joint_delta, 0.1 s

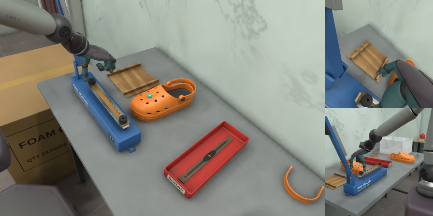R joints 42 8 41 119 -14 18 9, 498 -4 927, 0 0 -100, 100 -1 0, 80, tips 15 -1 125, 24 93 127, 6 96 125, -10 40 67, -21 39 60. Torso joints 575. Camera 144 -644 1468, 54 47 -70, 73 -68 9

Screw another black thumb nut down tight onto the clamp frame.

R731566719488629523192486t500510500i500496498m500488500r500500500l500500500
